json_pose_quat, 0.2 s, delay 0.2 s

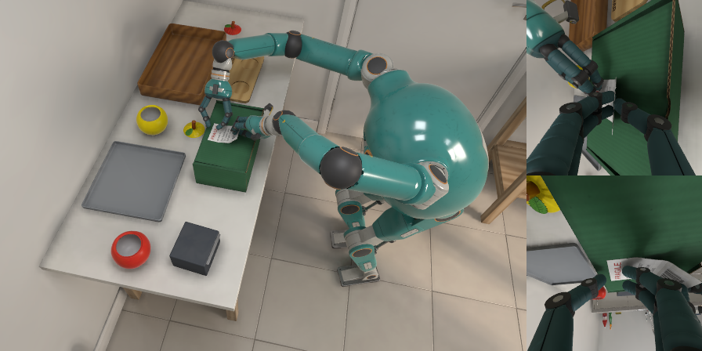R 657 -141 918, 19 62 -76, -95 32 2, 22, tips 0 -20 146, 12 19 147, -12 19 147. L 575 -94 929, 54 -49 -68, -69 20 -70, 0, tips 0 7 145, 12 -6 146, -12 -7 146. Base. Camera 613 795 1968, -8 -56 -82, -100 9 3
{"right": {"position": [0.657, -0.141, 0.918], "rotation": [0.275, -0.544, 0.764, 0.210], "gripper": 0.022, "thumb": [0.000, -0.020, 0.146], "index": [0.012, 0.019, 0.147], "middle": [-0.012, 0.019, 0.147]}, "left": {"position": [0.575, -0.094, 0.929], "rotation": [0.101, -0.500, 0.768, -0.387], "gripper": 0.000, "thumb": [0.000, 0.007, 0.145], "index": [0.012, -0.006, 0.146], "middle": [-0.012, -0.007, 0.146]}, "base": [0.000, 0.000, 0.000]}

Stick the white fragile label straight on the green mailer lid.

{"right": {"position": [0.657, -0.141, 0.912], "gripper": 0.021}, "left": {"position": [0.580, -0.096, 0.930], "rotation": [0.032, -0.510, 0.816, -0.272], "gripper": 0.003, "thumb": [0.000, 0.011, 0.145], "index": [0.012, -0.010, 0.147], "middle": [-0.012, -0.011, 0.147]}}
